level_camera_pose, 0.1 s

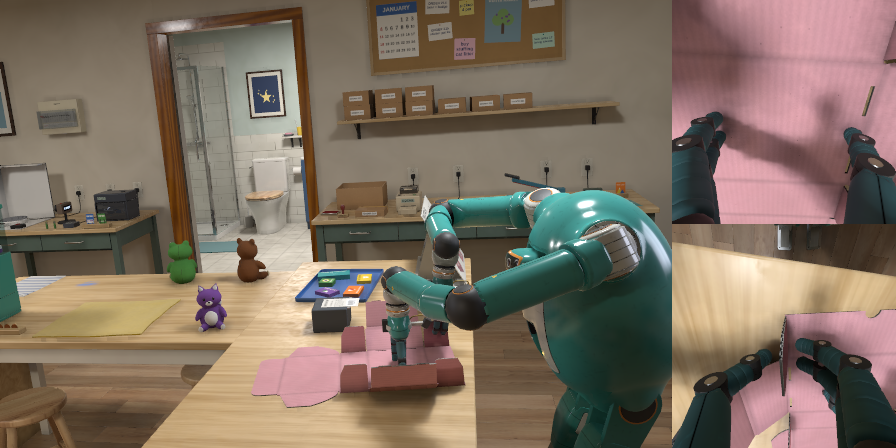R 234 672 1697, -14 99 0, -1 0 -100, 26, tips 0 -22 146, 12 21 147, -12 21 147. L 113 716 1546, 0 100 0, -2 0 -100, 126, tips 0 76 145, 12 -74 146, -12 -74 147. Base. Camera 732, -2 21 98, 100 8 0
R558668674486599500499500400026t500500500i500500500m500500500 L528679636500600500498500400126t500500500i500500500m500500500 B500500500

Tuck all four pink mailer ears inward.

R558668675486599500499500400026 L528681636500600497498497400126t500499501i500500501
